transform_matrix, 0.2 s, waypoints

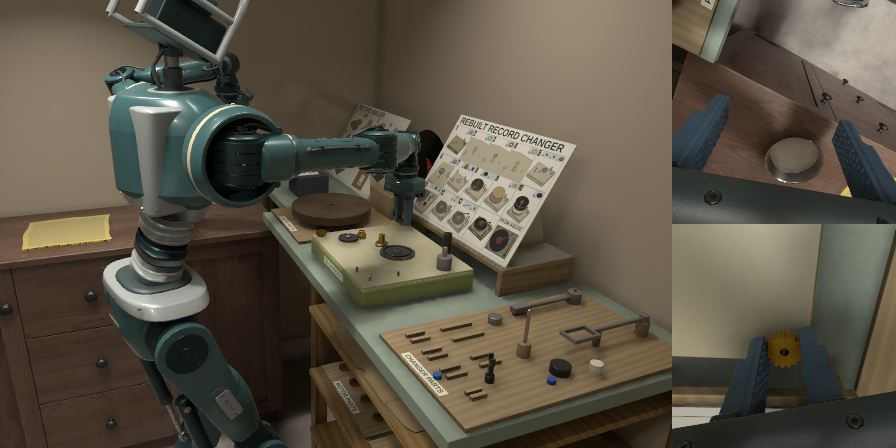R 608 -74 74, 1 0 -100, 0 100 0, 24. L 308 329 252, 0 0 -100, -100 1 0, 80. Base. Camera -397 -1093 583, 57 75 -35, 80 -60 1
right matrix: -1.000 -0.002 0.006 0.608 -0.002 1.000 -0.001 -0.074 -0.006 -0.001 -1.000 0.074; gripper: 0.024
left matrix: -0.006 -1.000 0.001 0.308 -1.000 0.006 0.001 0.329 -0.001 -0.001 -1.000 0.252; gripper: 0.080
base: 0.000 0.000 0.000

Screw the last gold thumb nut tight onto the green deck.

right matrix: -1.000 -0.003 0.004 0.608 -0.003 1.000 0.002 -0.073 -0.004 0.002 -1.000 0.074; gripper: 0.000
left matrix: -0.006 -1.000 0.001 0.308 -1.000 0.006 0.001 0.330 -0.001 -0.001 -1.000 0.252
